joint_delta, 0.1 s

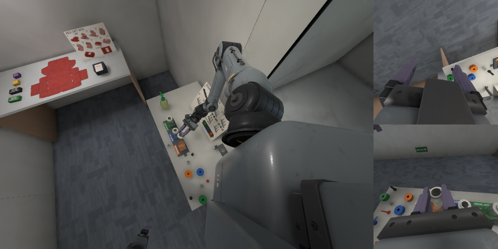R joints 30 76 -116 98 38 22 -132, 258 -338 264, 54 66 -52, 77 -63 0, 29. L joints -20 2 -3 122 3 -103 1, 315 235 314, 0 0 -100, 0 -100 0, 94. Torso joints 762. Base. Head -80 66. Camera 170 -58 1072, 7 -40 -91, -98 -18 0

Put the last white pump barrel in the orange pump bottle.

R493490502484510505505496 E501500
